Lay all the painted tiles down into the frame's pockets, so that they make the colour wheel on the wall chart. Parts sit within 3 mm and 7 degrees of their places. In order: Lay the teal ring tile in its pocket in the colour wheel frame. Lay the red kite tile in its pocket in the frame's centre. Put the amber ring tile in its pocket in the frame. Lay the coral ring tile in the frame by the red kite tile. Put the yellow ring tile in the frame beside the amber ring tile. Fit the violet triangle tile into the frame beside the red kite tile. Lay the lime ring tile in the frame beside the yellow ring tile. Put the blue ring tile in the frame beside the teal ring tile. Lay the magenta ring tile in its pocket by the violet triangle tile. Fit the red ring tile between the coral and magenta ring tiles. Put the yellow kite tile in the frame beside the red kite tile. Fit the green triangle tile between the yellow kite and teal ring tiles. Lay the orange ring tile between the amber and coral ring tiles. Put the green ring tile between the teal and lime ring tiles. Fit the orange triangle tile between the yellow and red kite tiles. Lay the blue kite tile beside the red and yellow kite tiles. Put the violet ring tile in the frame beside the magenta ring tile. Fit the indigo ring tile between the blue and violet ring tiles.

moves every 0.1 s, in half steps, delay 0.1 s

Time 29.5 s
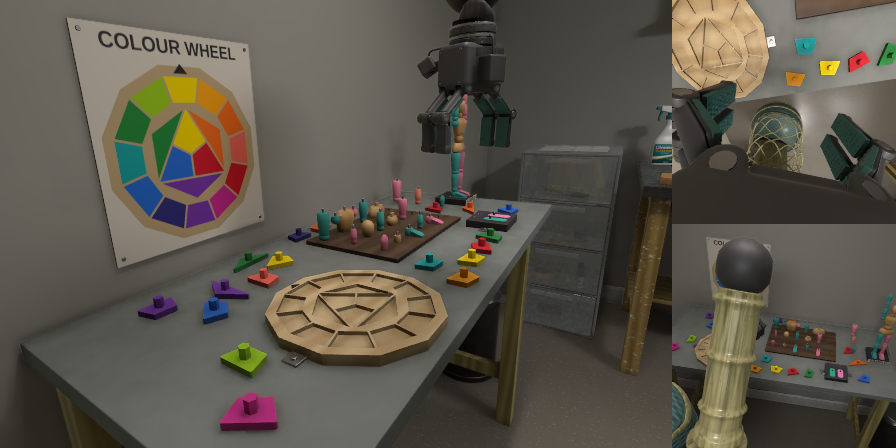C515 R551512405500600500587500549112e647391365

hold
B504500501
B516500504
B530500509
B542501513
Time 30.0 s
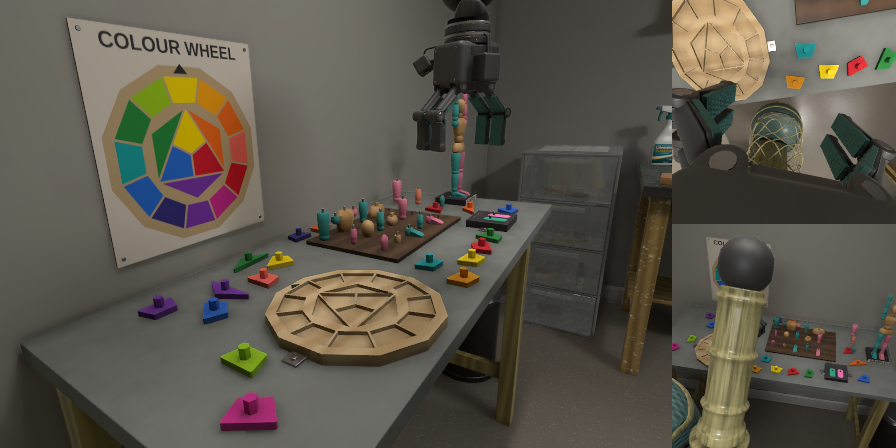C515 R548511407499600501587500550112e645391368

B551501515
B556501514
B556501515
B551501514
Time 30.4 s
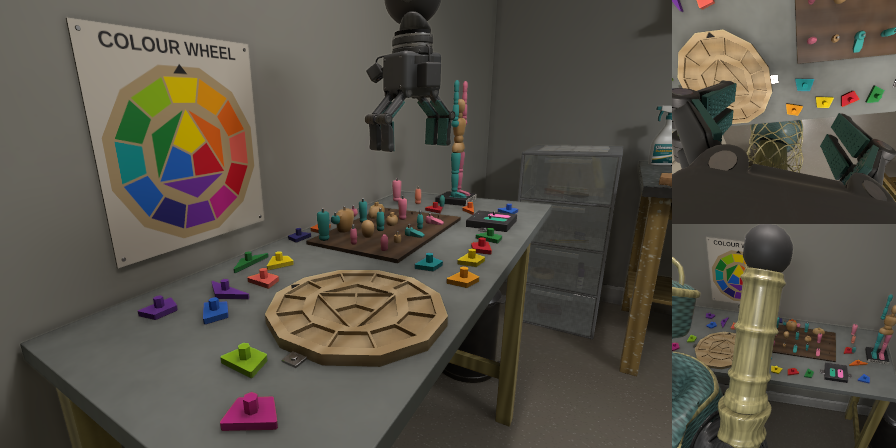C515 R530512423500600500584500554112e630391386

B542500511
B530500507
B515500505
hold
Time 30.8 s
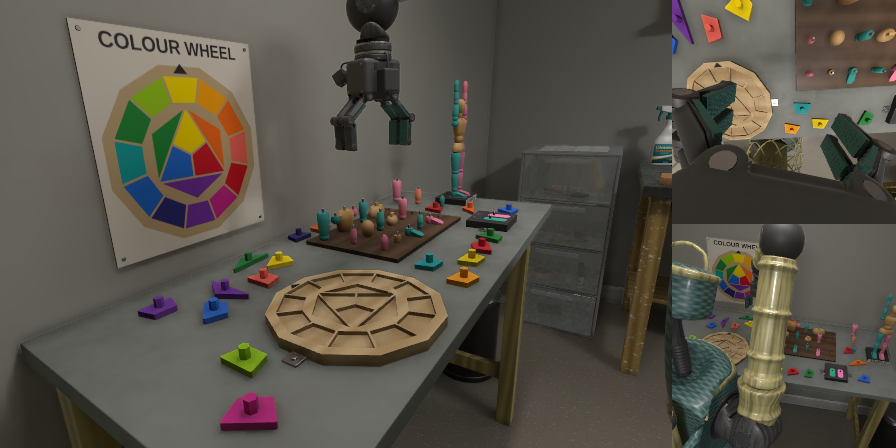C515 R517512433500600500583500556112e617391401

hold
hold
hold
hold
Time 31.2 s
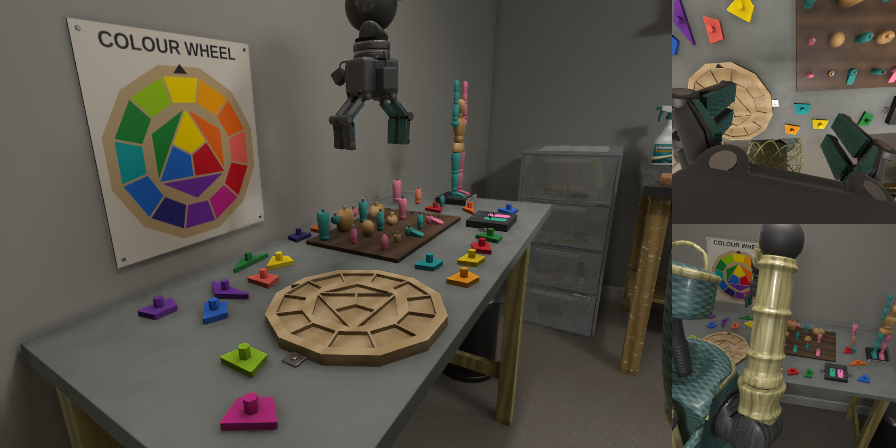C515 R517512433500600500583500556112e616391402

hold
hold
hold
R506510499500502500460
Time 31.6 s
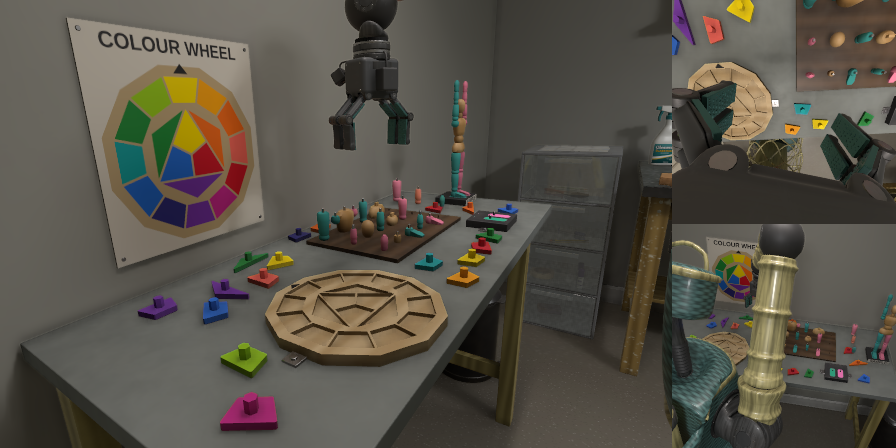C515 R517512433500600500583500556112e616391402

R515522497500504500460
R525536498500508500460
R533550498500510500460
R542560496500512500477
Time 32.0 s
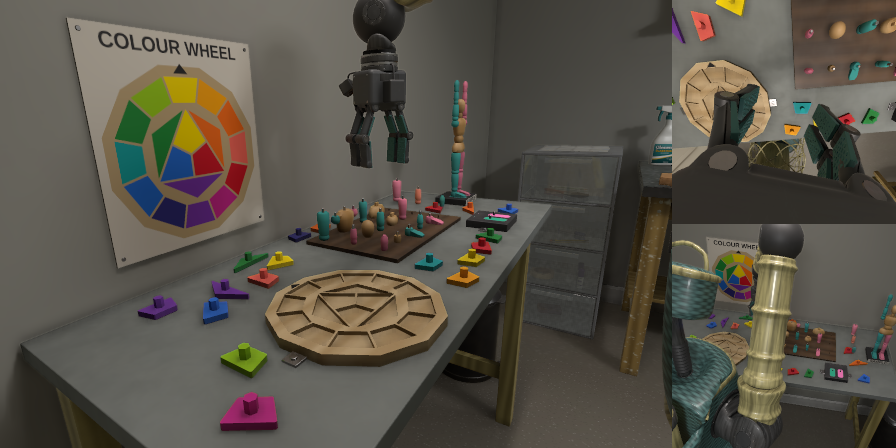C515 R523520432500600500586500552058e616391401

R546564497500512500500
R546566497500512500500
R547566495500514500500
R547566495500514498500
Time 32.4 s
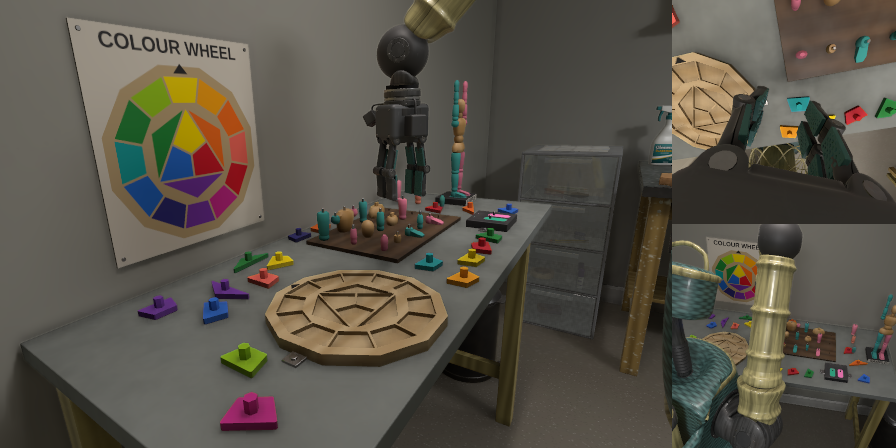C515 R532533432499600500590501544050e614391401

R544564496500514498500
R540558497500512500500
R533550498500510500500
R525542498500506500500
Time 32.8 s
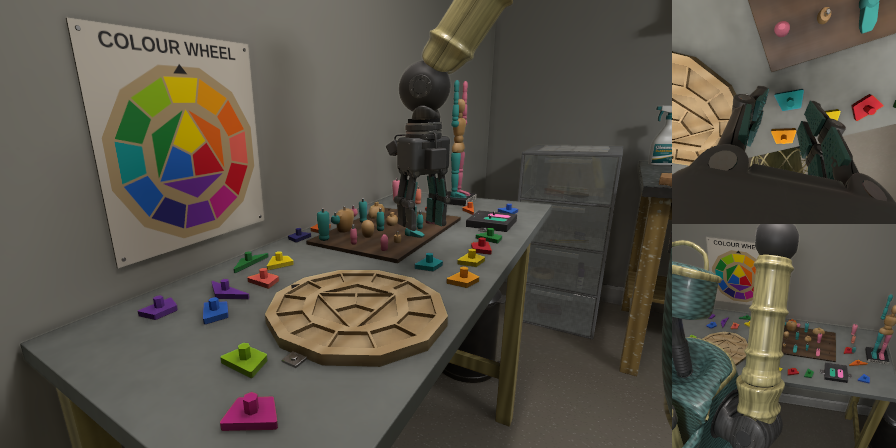C515 R542548431500600500594500534051e609394402

R515534497500504500500
R509528498
R504524499
R502518500
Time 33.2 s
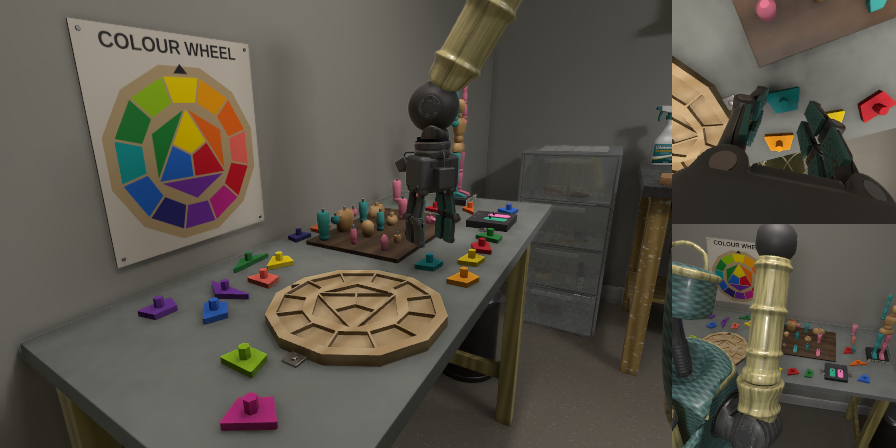C515 R544554431500600500595500532051e607396403

R500512500
hold
hold
hold
R498510500500502500475
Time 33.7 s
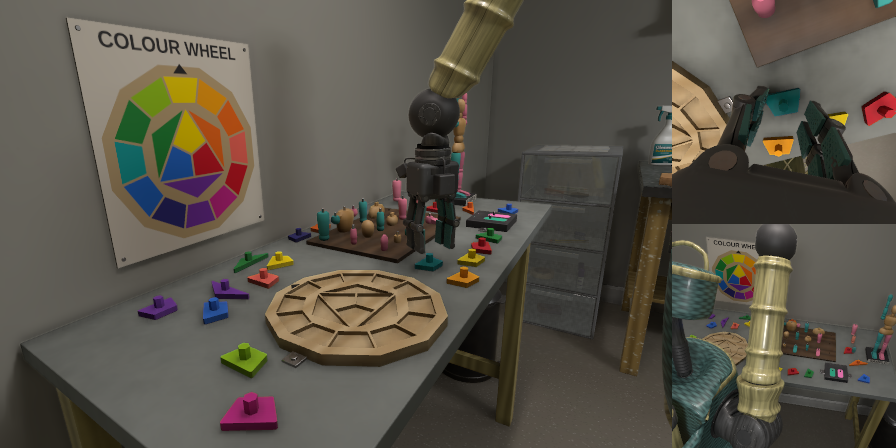C515 R544556431500600500595500532051e605397404

R498520501e487512511
R498524501e485514513
R500524500e482514508
R500518500e485510505
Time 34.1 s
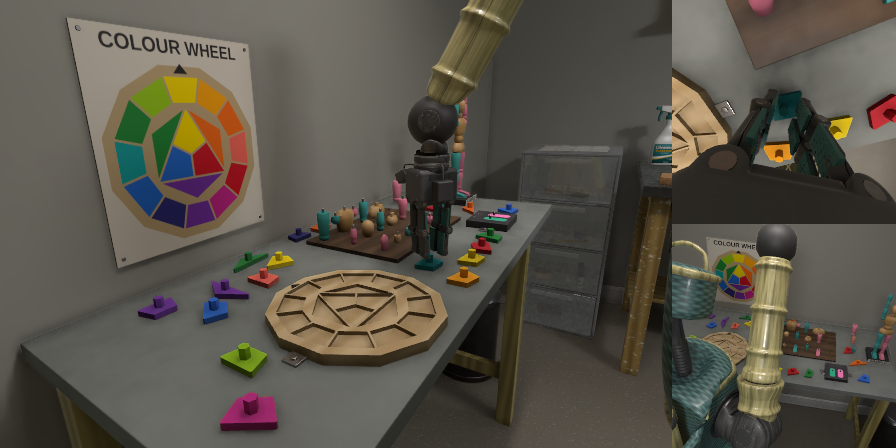C515 R544560431500600500595500532026e602399406

R500510500500500500475e491506504
R500504500e498504501
Re500502500
hold
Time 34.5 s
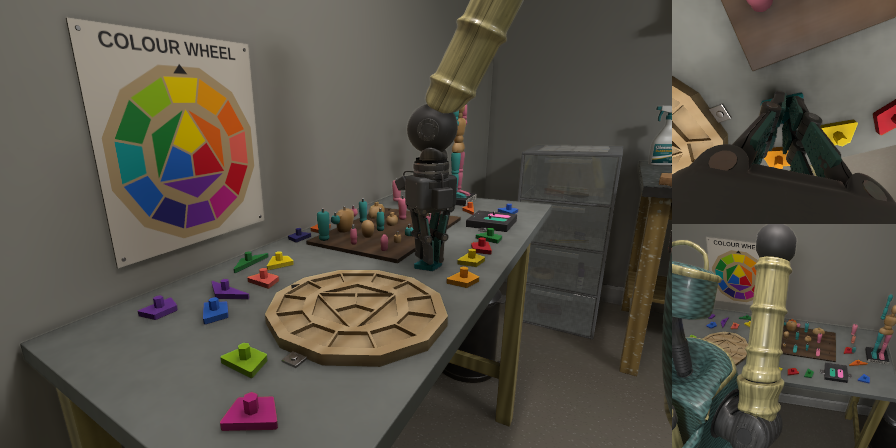C515 R544562431500600500595500532008e600401407

R500498500
R500486500
R499470498
R491456486500492500500
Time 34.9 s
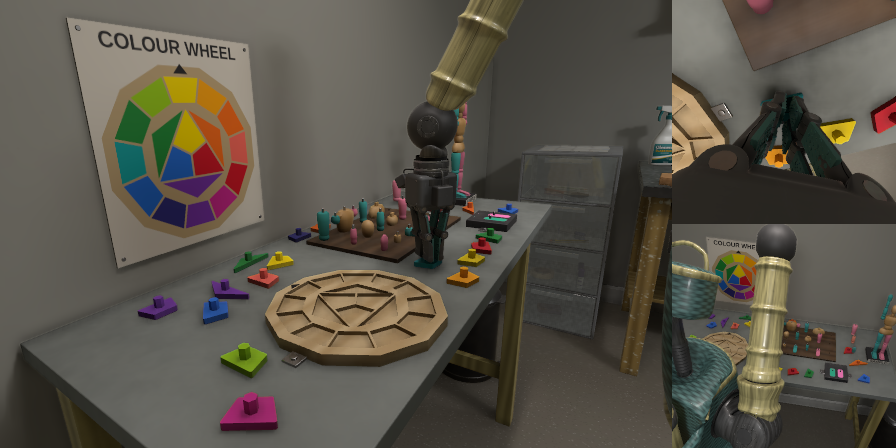C515 R544560431500600500595500532008e601400406

R479452475500480500500
R465458457500466498500
R452468441500456500500e506494491
R443482429500448500500e492504500
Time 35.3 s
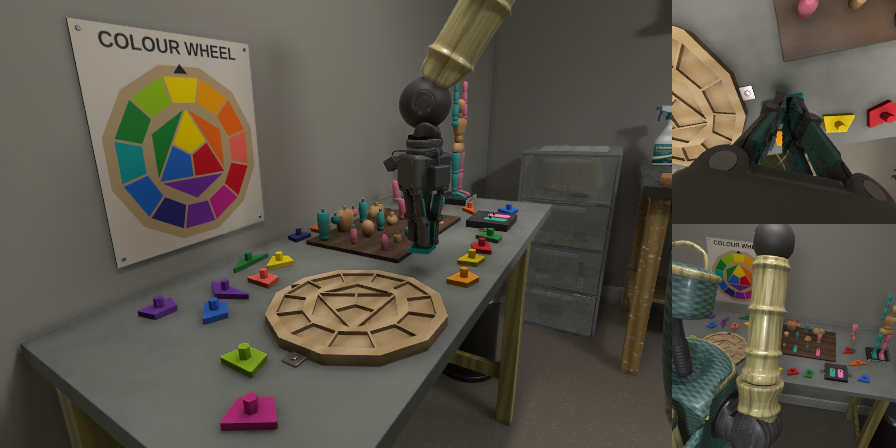C515 R538551424500600500587499549008e606396402

R438494425500442500500
R435500421498440500500
R435502419498440501500
R437500421498440501500
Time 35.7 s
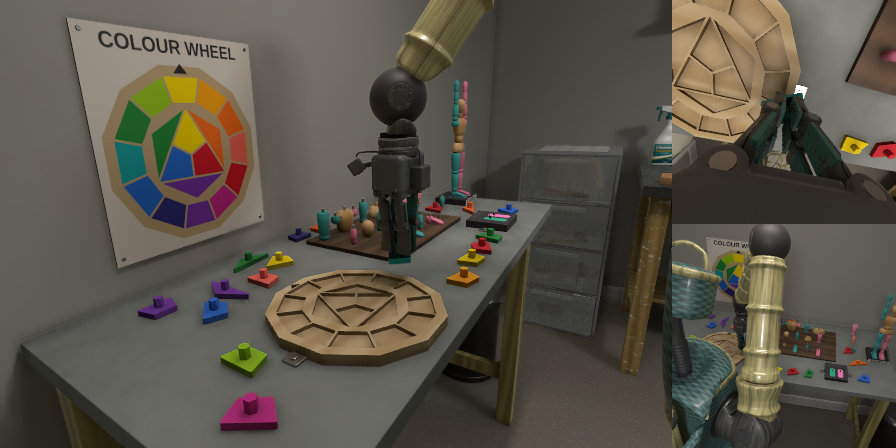C515 R524549406501600501557499582008e601398401

R437500421498440501500e466528514
R435500421500440500500e465538535
R435500421500440500500e461544542
R437500421498440501500e458552547
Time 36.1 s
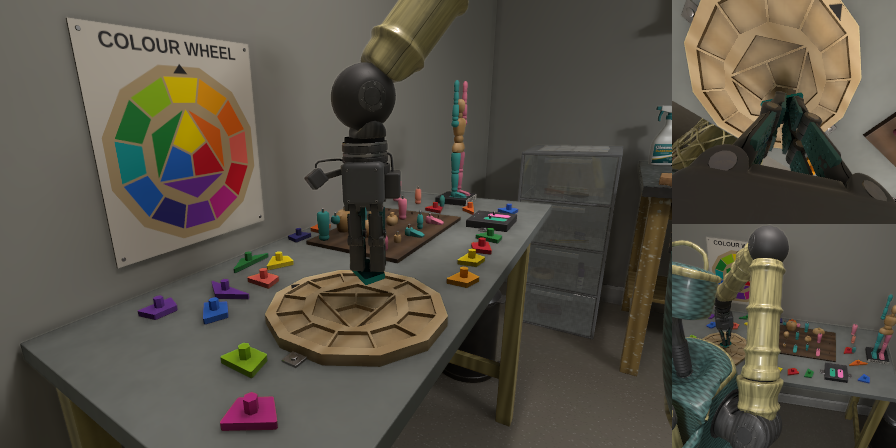C515 R510549388501600501514499599008e593404404

R438500424498440501500e456554537
R444500433500448502500e457546515
R452502441500456502500e461544517
R467508457500468500500e466546529
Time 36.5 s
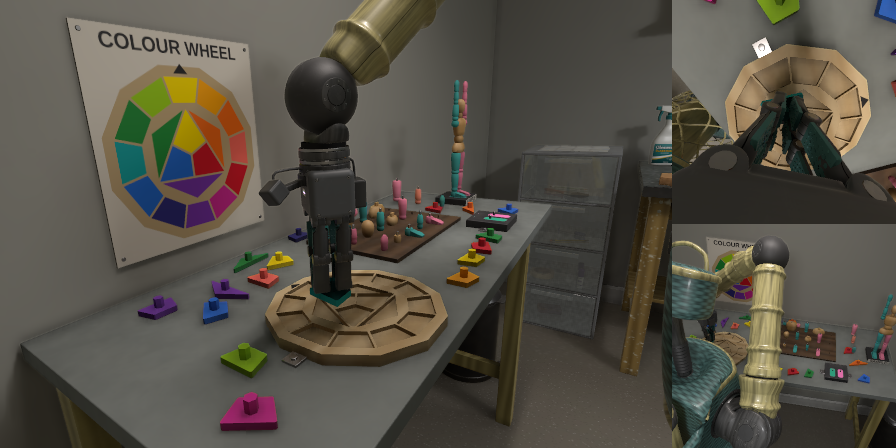C515 R497549373501600501472500596008e584415411

R477514474500480500500e475536521
R487520485498488501500e482524506
R496524491e486514499
R500520498e490508498
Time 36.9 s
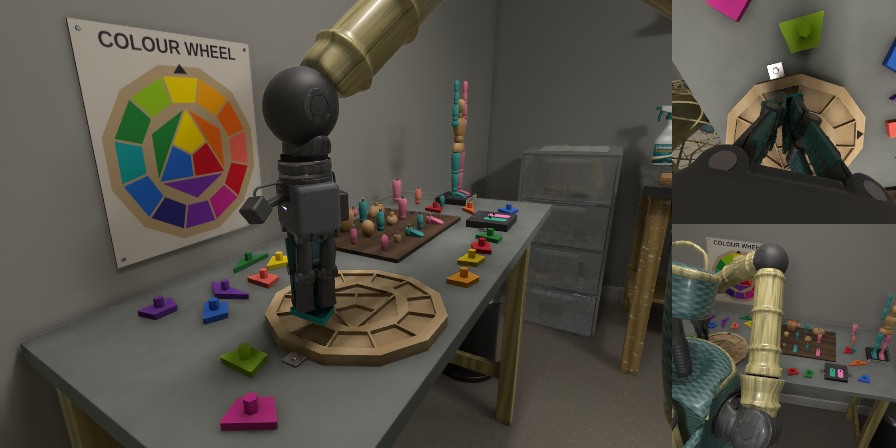C515 R492553367500600500458500591008e577423414

R500512500e494504499
R500506500e496504499
hold
hold
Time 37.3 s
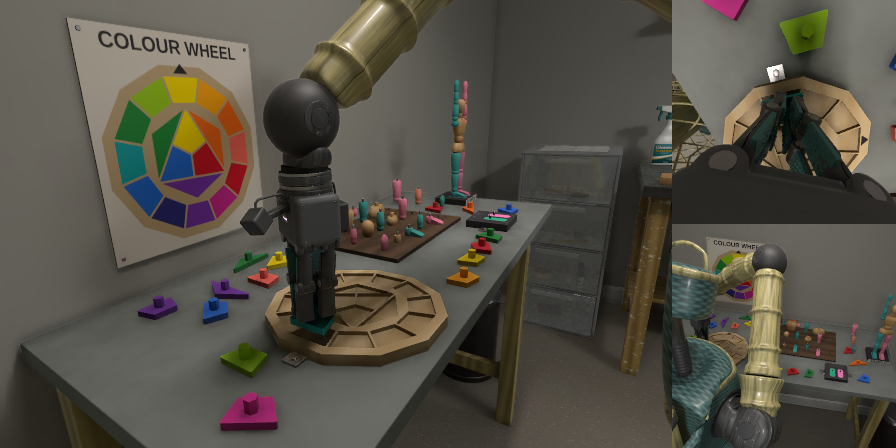C515 R492556367500600500458500591008e576425414

hold
R500506498502498500500e497508505
R501514496e491516510
R500516498e490518514
R500514500e494518515
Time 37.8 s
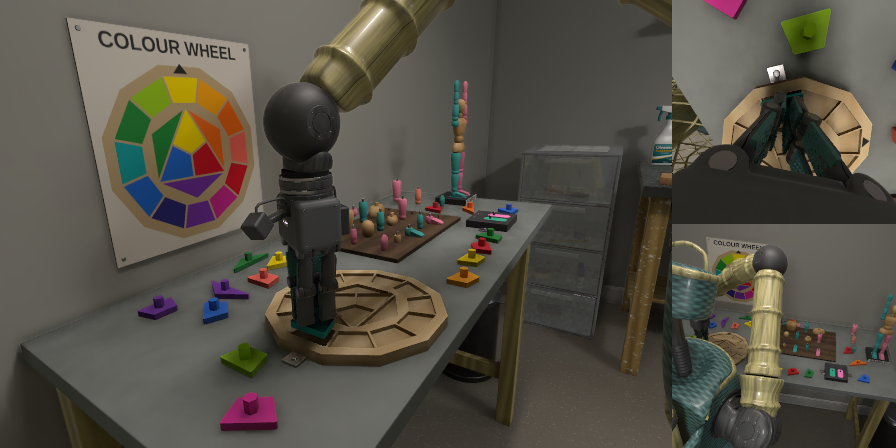C515 R492557366500600501457499590008e575426415

R500512500e496514509
R500510498e495508503
R500506498
hold
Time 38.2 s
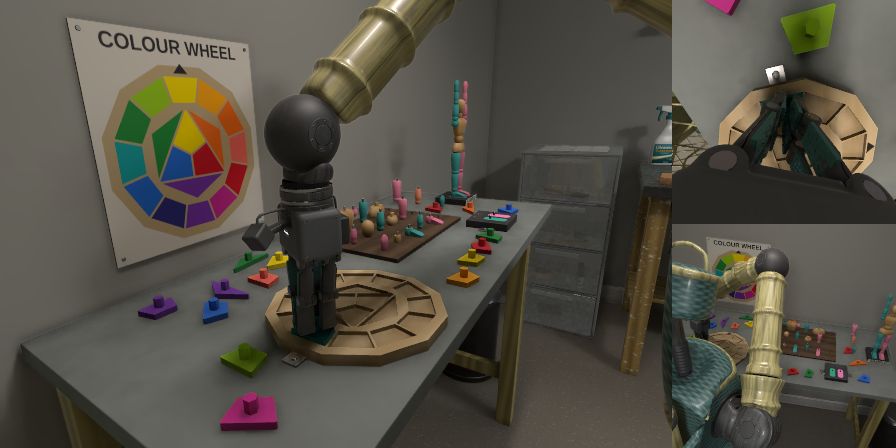C515 R492560366500600501457499590008e574429417

hold
R500500500500500500514
hold
hold
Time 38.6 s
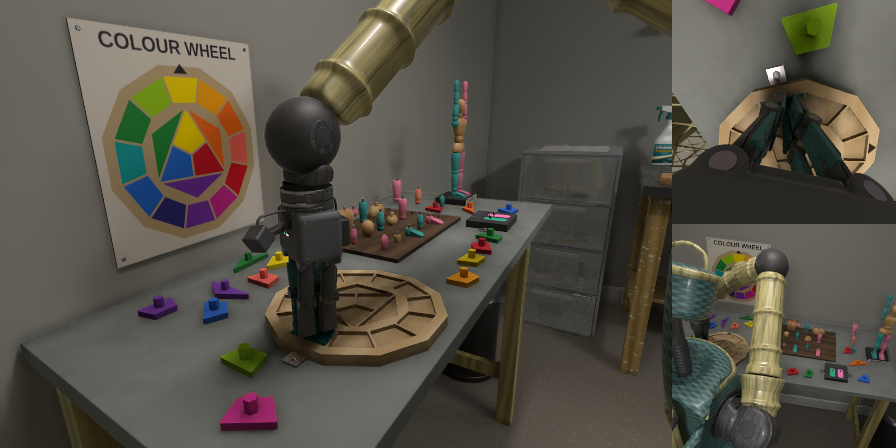C515 R492560366500600500457500590016e574430418

hold
R500492500
R500476500
R504462509500504500500
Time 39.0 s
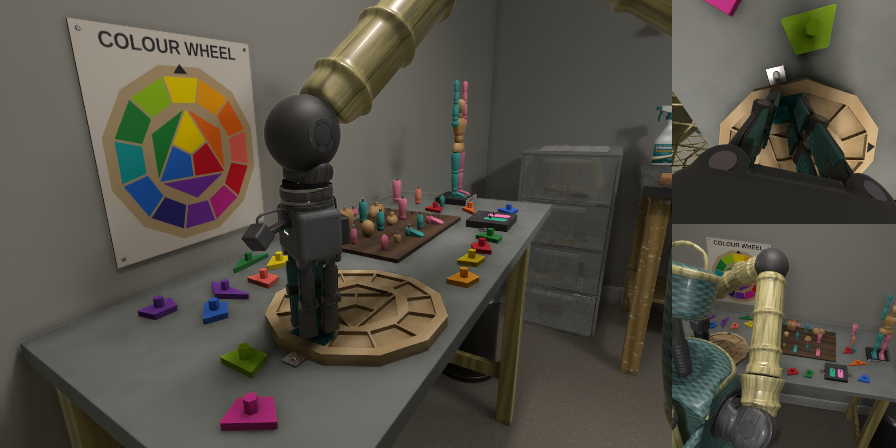C515 R492559366500600501457500590022e574429417

R511454521500512500500
R523454541500522500510
R532458563500534500500e556462526
R541470580500544500500e559464529
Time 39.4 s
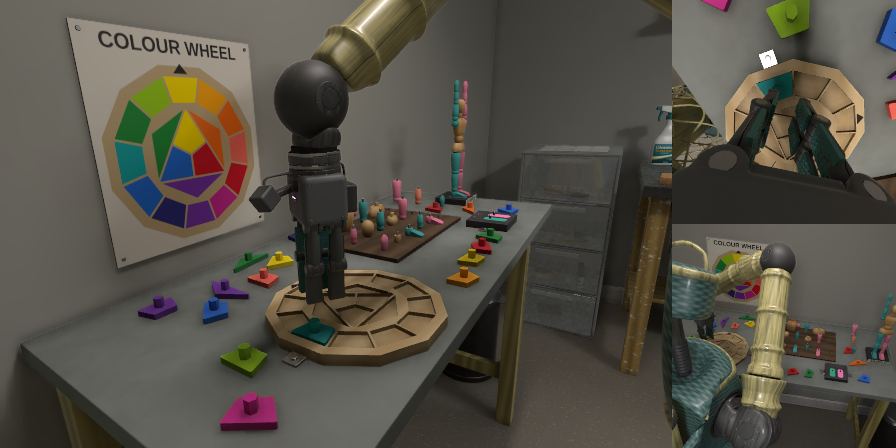C515 R496549373500600501469499595032e581423419

R546486591500550500500e558464524
R549498594500552500500e555468521
R549500596500552498500e553472521
R549500598500552498500e551474518
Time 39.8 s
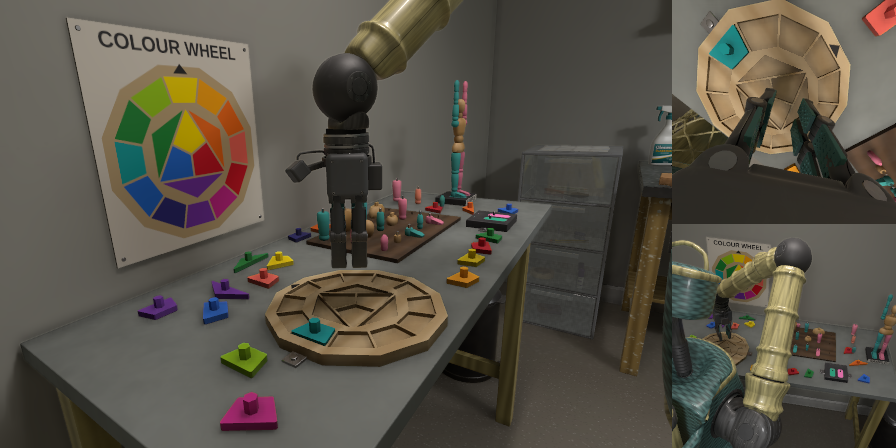C515 R506546393499600500507500600032e594415425

R549498596500552500500e552474515
R549498594500552500500e548478514
R551500596502554499500e545480511
R549500598502554499500
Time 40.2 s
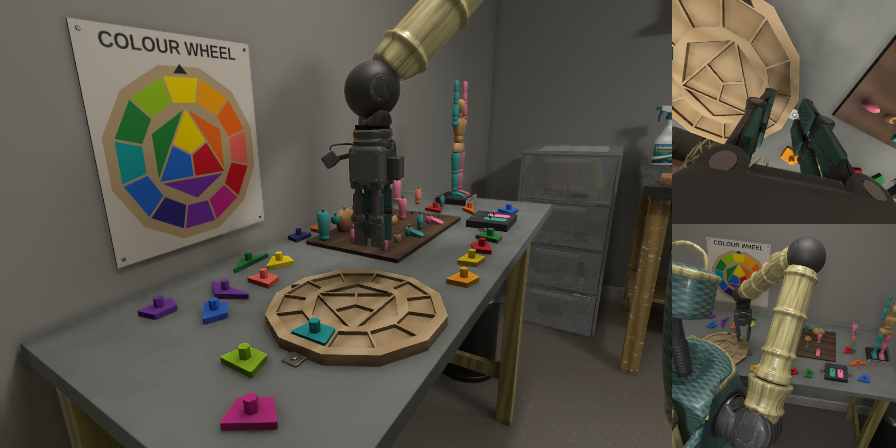C515 R517546415500600500546500589032e606410429

R549500596500552500500
R549498596500552500500
R549500596500552498500
R547500596502552499500e532492512
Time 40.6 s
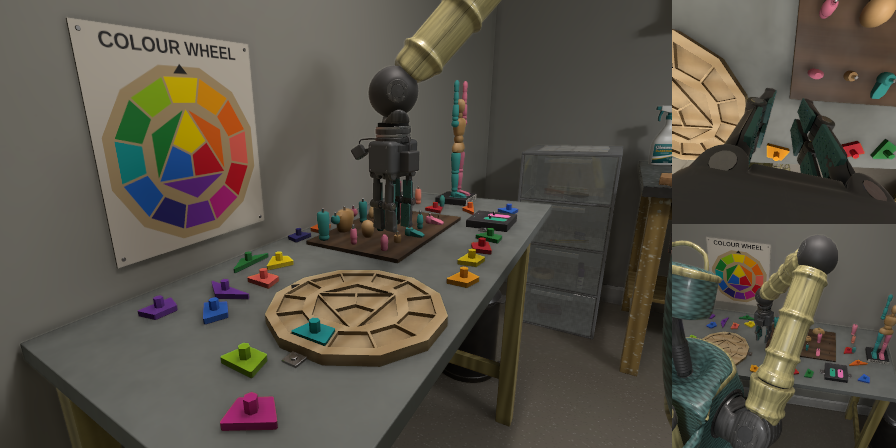C515 R528546437500600500578500562032e615406432

R549500596502552500500e532494512
R551500596500554500500e529494509
R549500596500552498500e522498509
R547500598502552499500e520500511
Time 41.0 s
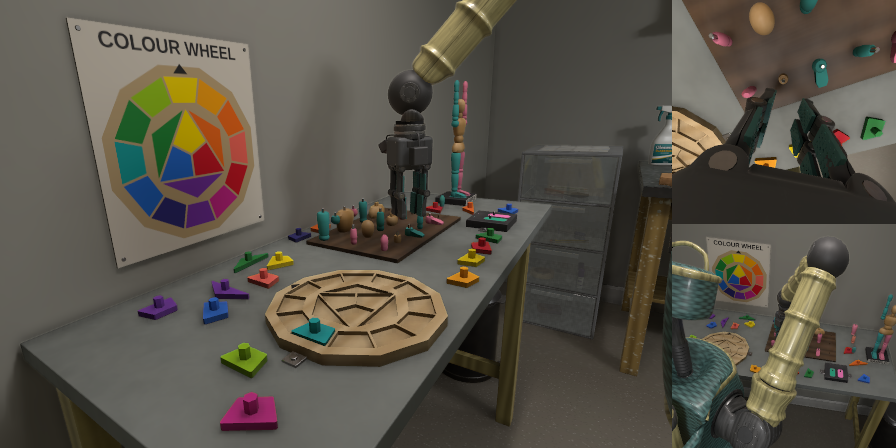C515 R539546459500600500597500526032e623405435

R547500598502552499500
R549498596500552500500
R549500596500552500500
R549500596502554499500e509508514
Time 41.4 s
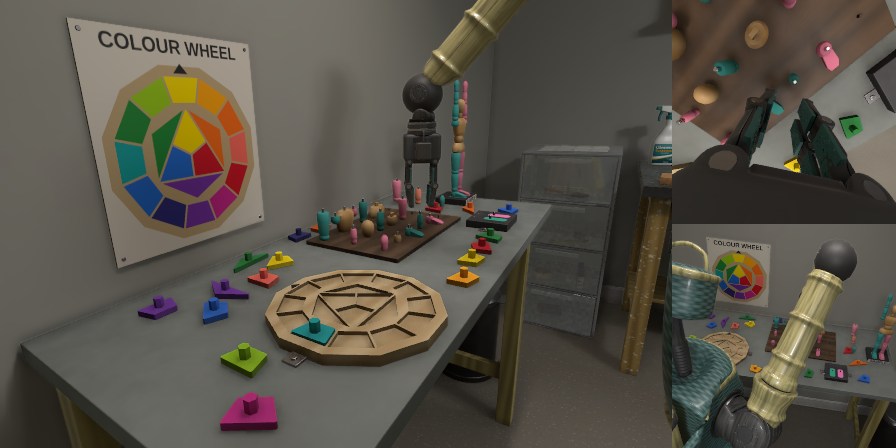C515 R550546480500600499599500486032e628406439

R547500596502554499500e506510516
R547500596502552500500e504512517
R549500596500552500500e503514521
R549500596500552498500e501518523
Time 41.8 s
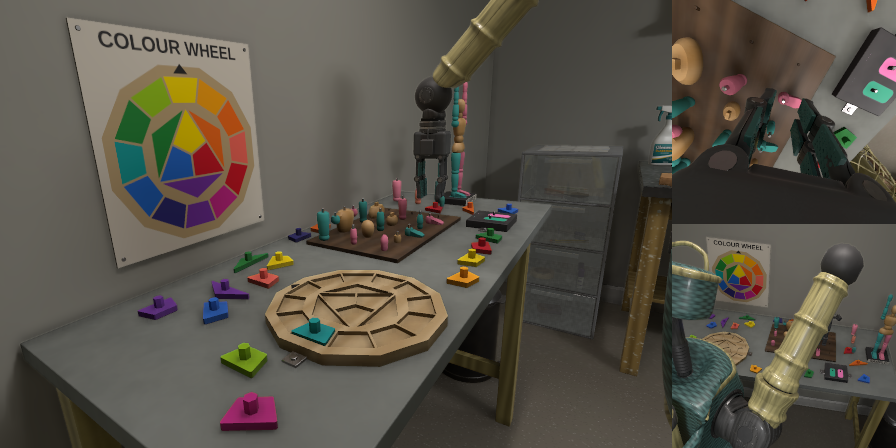C515 R563546505500600499582500443032e631409445

R549500598502552499500
R549500598502552499500
R549498596500552500500
R545500589500550500500e499526529
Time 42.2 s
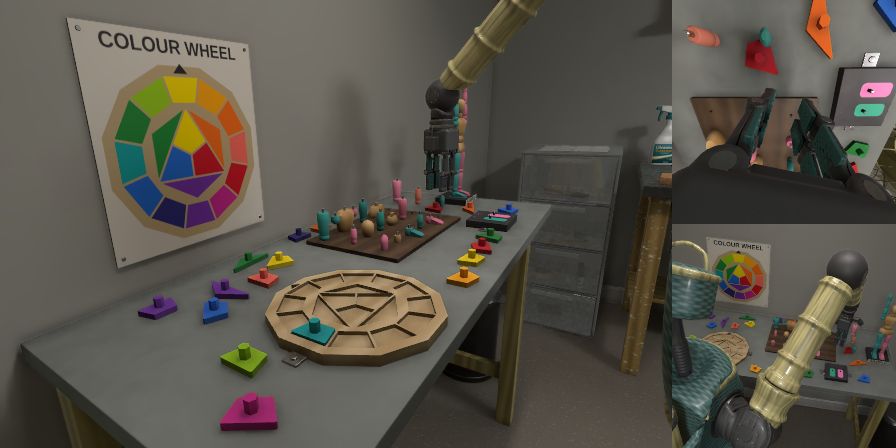C515 R572546524500600500557500418032e630413449

R539502577502544499500e498524524
R529504558502532499500e495522519
R521508540502522500500
R512514526502514500500
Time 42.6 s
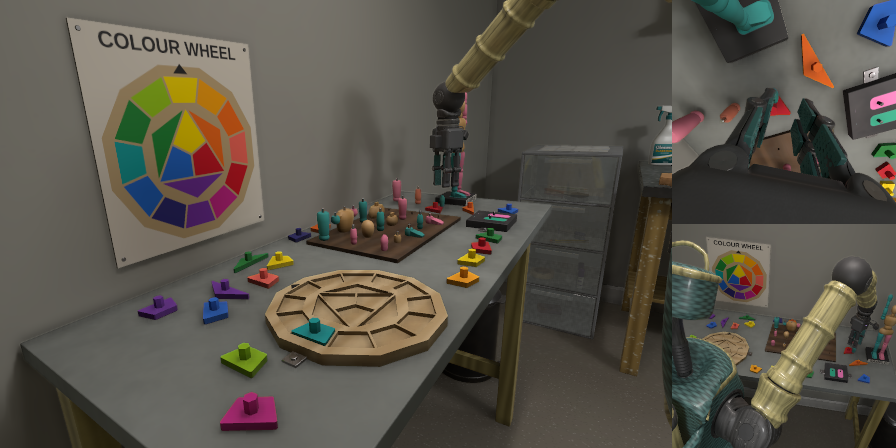C515 R580547540500600500530500405032e630418455

R507518514
R501516504500502498500
R500512500
R499508498
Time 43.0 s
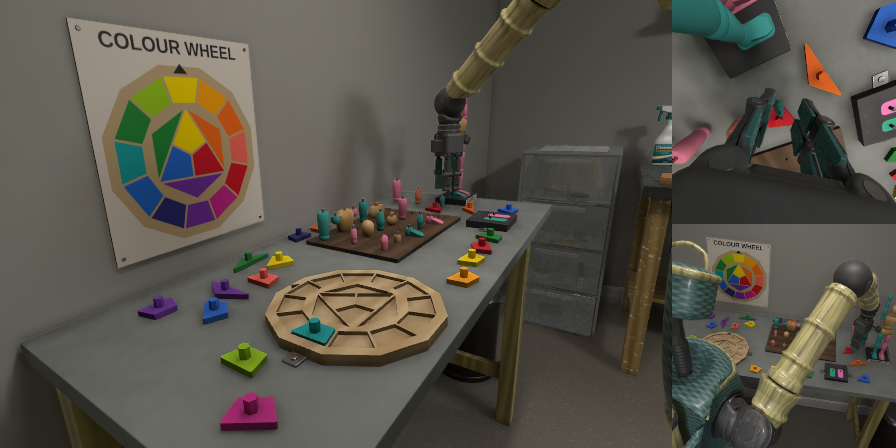C515 R582550542500600500525500403032e629421457

hold
hold
hold
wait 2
R502506499500500500514
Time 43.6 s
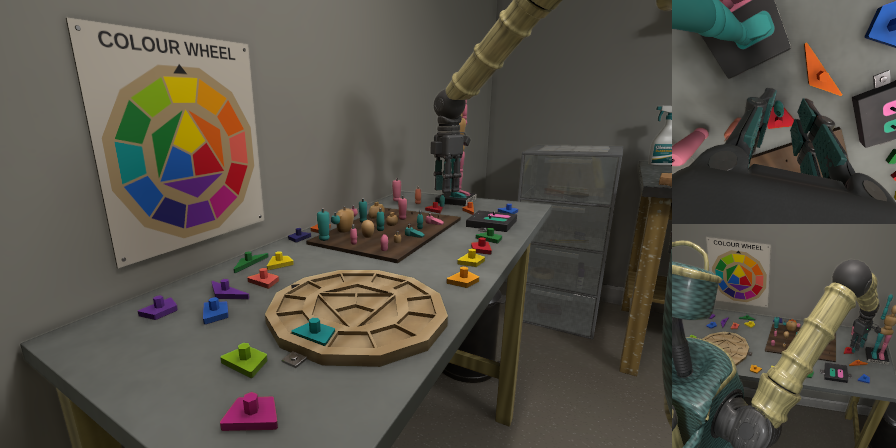C515 R582551542501600500525500403032e629422457

R502516499
R502526500
R500534500
R500536500
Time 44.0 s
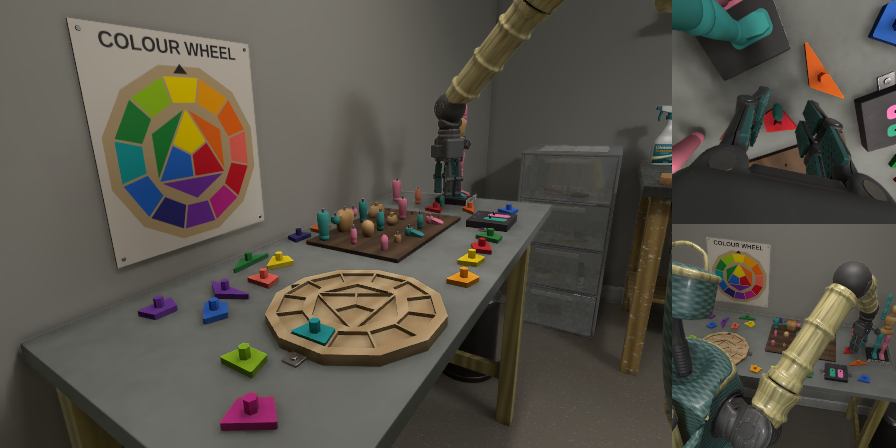C515 R582555542501600500525500403046e628423458

R500536498
R500530500
R500524500
R500516498
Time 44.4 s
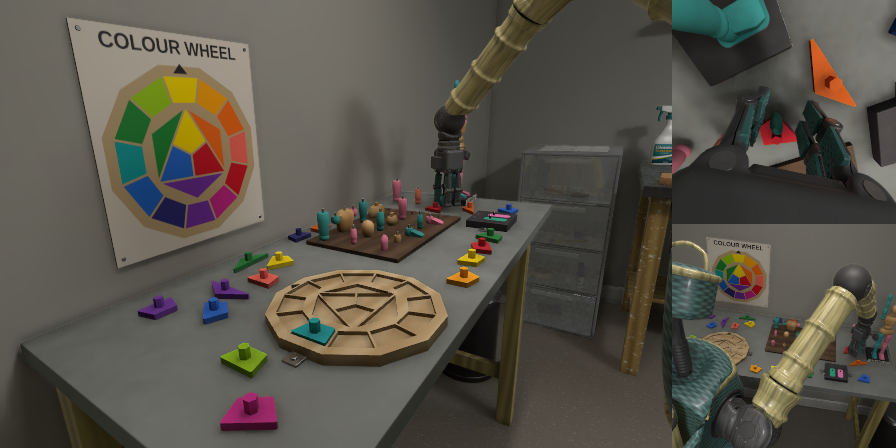C515 R582562542501600500525500403046e626427461

R499510498
R488504497
R481500495
R482498496
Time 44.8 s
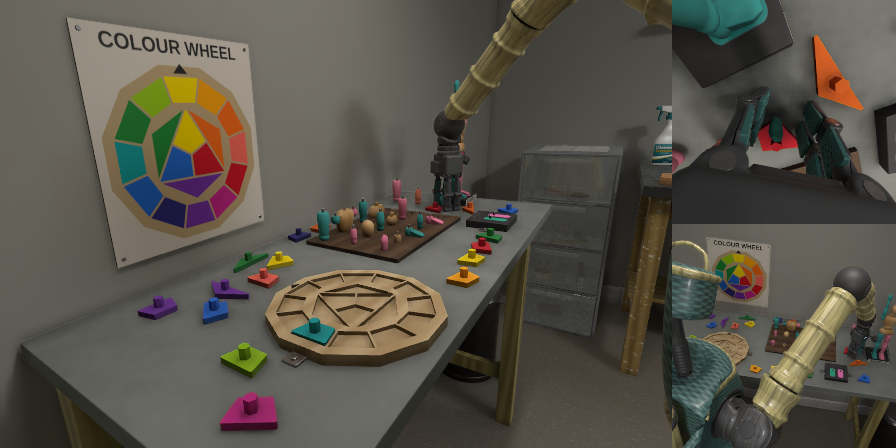C515 R581565542501600500525500403046e625429462

R484498496e502500500
R484498496e503500503
R481498493e498500500
R481498493e497500497
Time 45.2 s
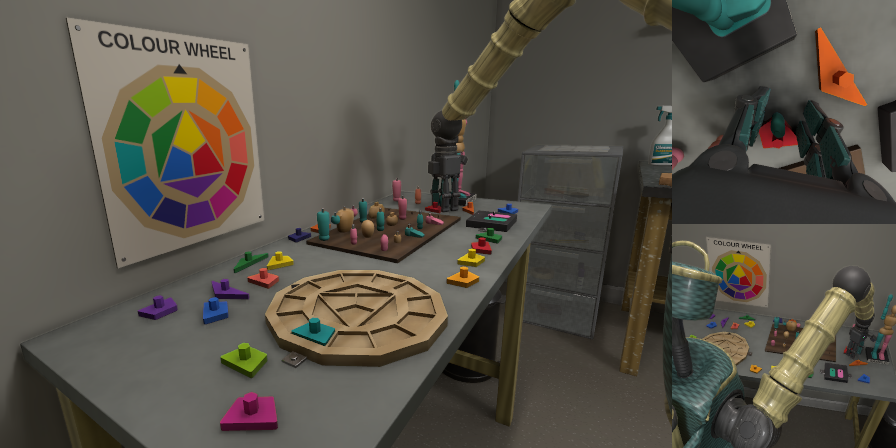C515 R580565542501600500526500403047e624429462

R481498493e498500500
R479498493
hold
hold
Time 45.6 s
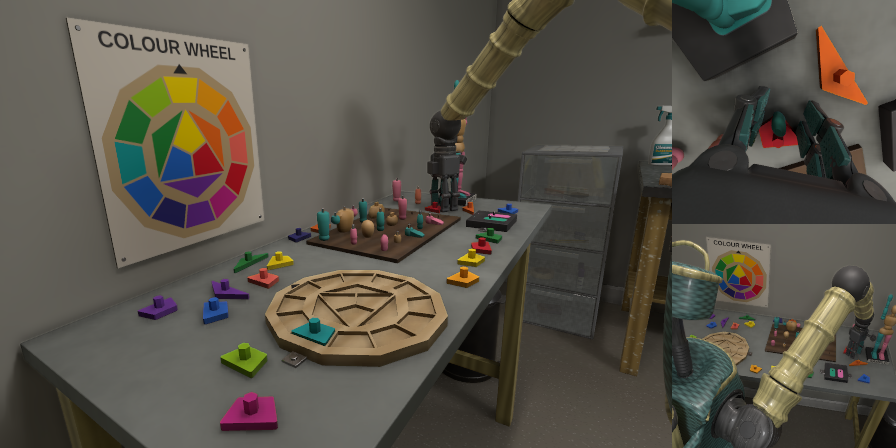C515 R580565542502600500525500403048e623429462

R477498492
hold
R480498491
hold
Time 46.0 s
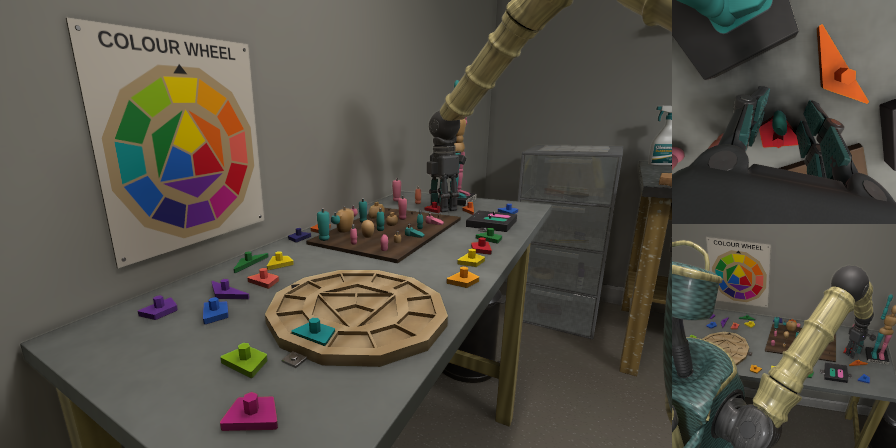C515 R580565542503600500525500403048e623429461

R481498491499500506500
hold
hold
hold
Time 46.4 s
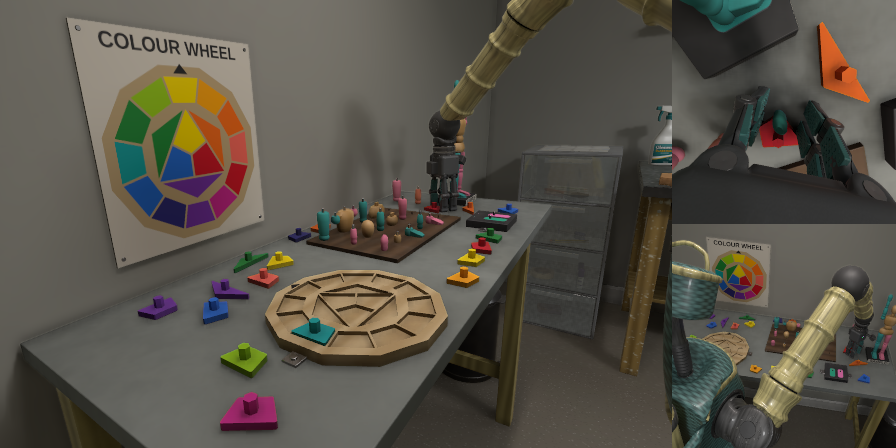C515 R579565542502600500525500403048e623429461

hold
R480498491
hold
R478498491
hold
R478498491
hold
R478498491
R478498491
R476498490
hold
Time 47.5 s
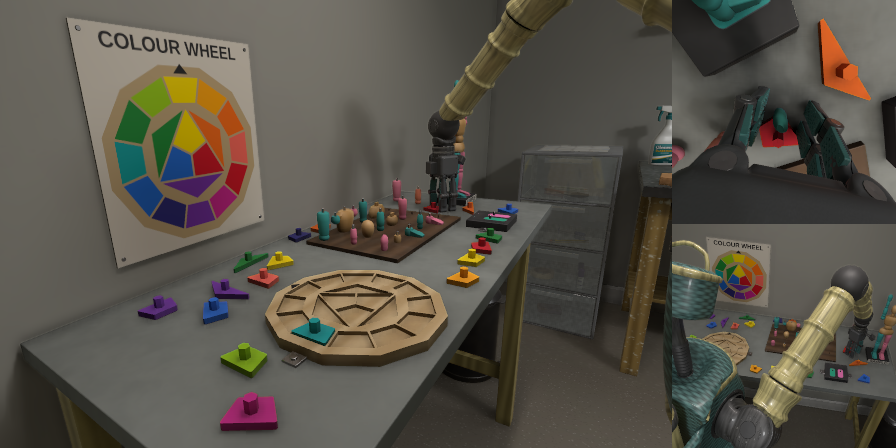C515 R579565542502600500525500403048e622429461

hold
hold
hold
hold
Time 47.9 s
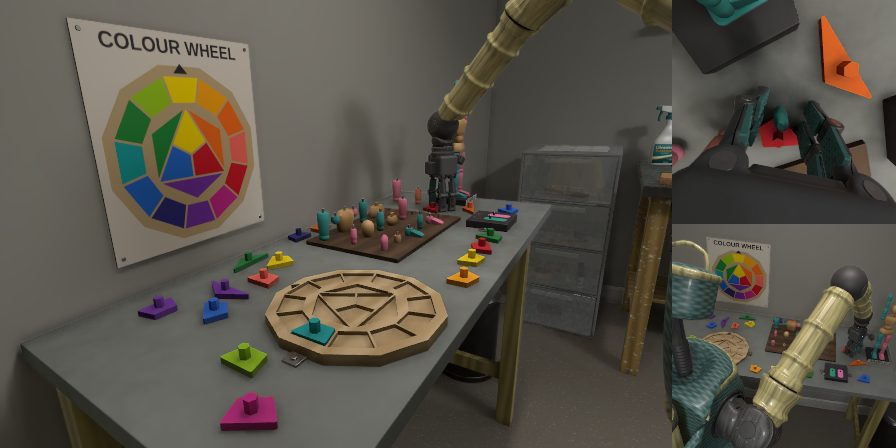C515 R578565541502600500525500403048e622429461

R479498493
hold
R493500496
R504500499
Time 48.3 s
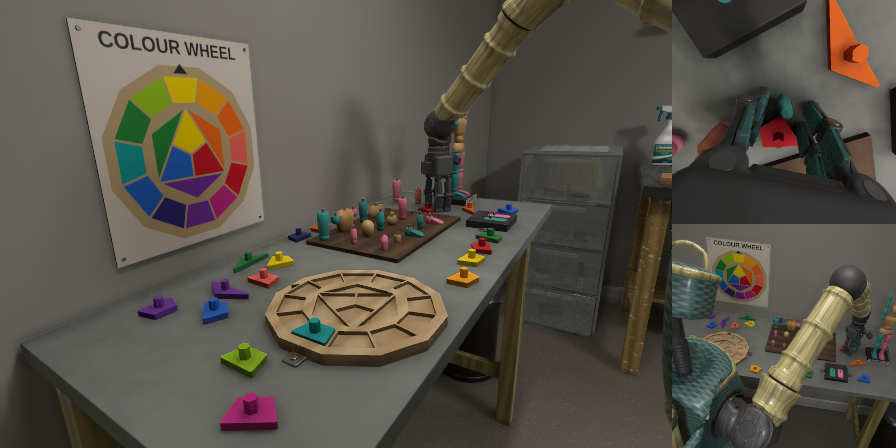C515 R574565540501600500525500403046e621430461

hold
hold
hold
R500488500
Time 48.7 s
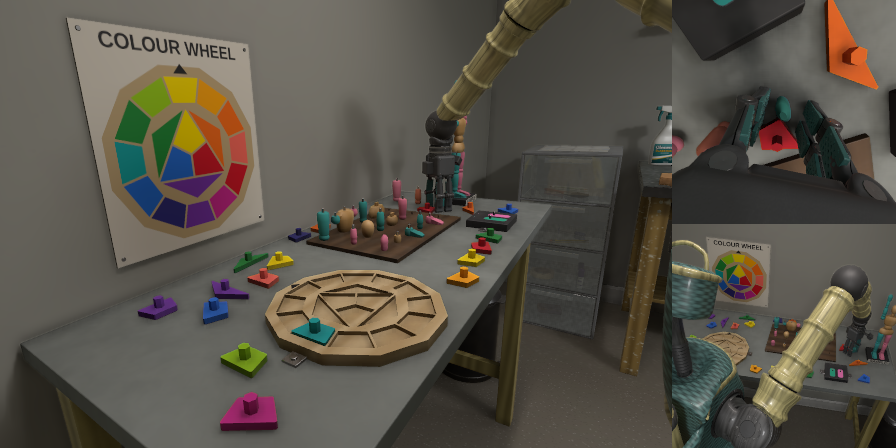C515 R575565540500600500525500403046e623429461

R500476500
R497464497500502500500
R493456496500506500504
R485458494500510500500
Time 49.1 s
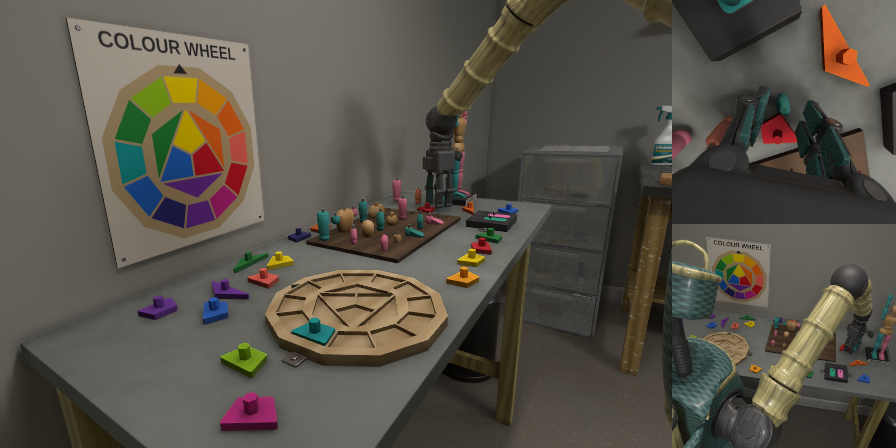C515 R575561540500600500525500403046e623427460

R477464492500514500500
R473474492500518498500
R473486492500518498500
R479496493500514500500
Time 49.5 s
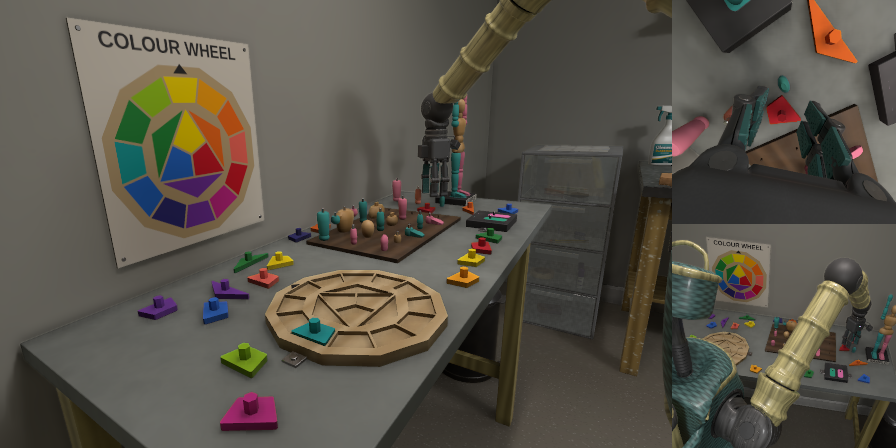C515 R571553539500600500514500401050e620423455

R487500495502508500500
R495500497502504500500
R497500497500502500500
R498500500
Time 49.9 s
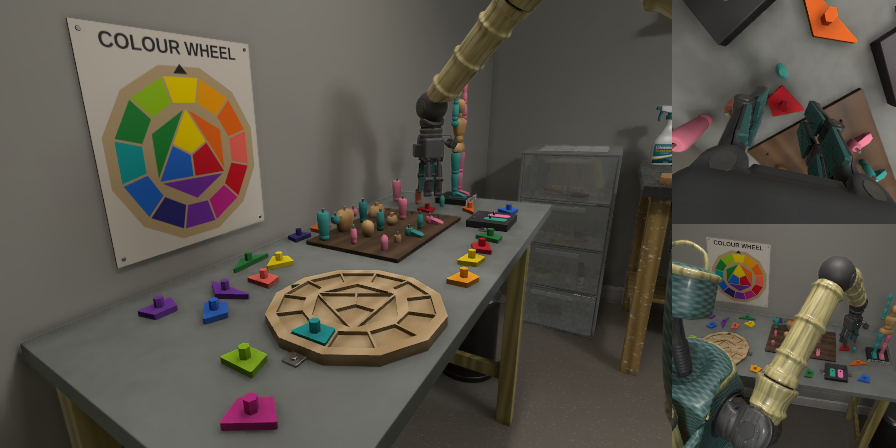C515 R568552538500600501507501400050e616423453

hold
hold
hold
hold
R498506500500500502475
